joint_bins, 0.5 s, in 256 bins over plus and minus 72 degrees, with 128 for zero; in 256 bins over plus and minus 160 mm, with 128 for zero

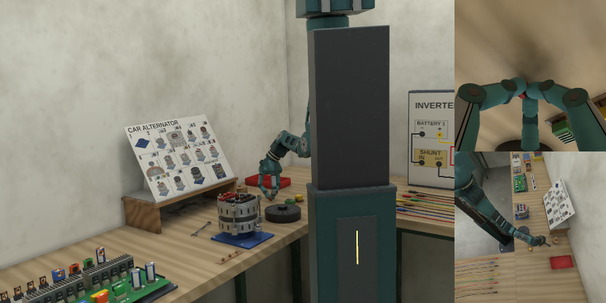R joints -13 12 81 35 -75 125, 440 151 27, -11 2 -99, -40 -92 3, 4, tips 0 -14 152, 3 2 150, -11 6 152. Torso joints 823. Base. Camera -1363 408 552, 98 -5 -18, -6 -100 -6

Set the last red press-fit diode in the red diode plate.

145 137 102 157 124 120 0 128 128 128 128 128 128 129 128 128 128 128 128 128
